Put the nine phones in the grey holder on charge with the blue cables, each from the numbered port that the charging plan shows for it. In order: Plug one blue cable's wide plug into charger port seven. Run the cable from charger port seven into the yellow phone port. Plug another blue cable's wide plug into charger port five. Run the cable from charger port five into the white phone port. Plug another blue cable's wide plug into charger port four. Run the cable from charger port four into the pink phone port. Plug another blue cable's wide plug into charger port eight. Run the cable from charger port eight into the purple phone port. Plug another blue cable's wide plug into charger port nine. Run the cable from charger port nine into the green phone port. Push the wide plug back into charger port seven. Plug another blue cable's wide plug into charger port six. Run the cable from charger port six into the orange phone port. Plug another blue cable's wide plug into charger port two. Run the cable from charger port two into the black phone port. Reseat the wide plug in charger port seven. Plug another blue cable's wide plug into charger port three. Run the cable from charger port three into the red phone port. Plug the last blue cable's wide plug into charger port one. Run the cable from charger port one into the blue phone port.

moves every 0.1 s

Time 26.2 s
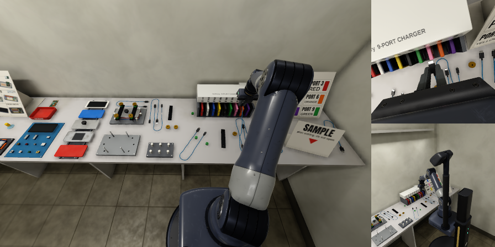C552 R587657411500597524600500499015e563556328 E500552

hold
hold
hold
R500499498
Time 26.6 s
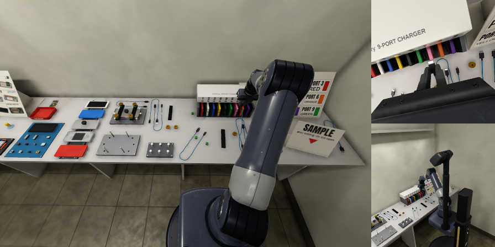C552 R587657410500597524600500499015e563555328 E500552

R500498498
hold
hold
hold
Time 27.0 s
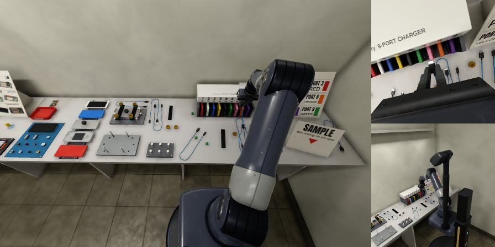C552 R587657410500597524600500499015e563555328 E500552

hold
hold
R500503502
R499506505499500500500
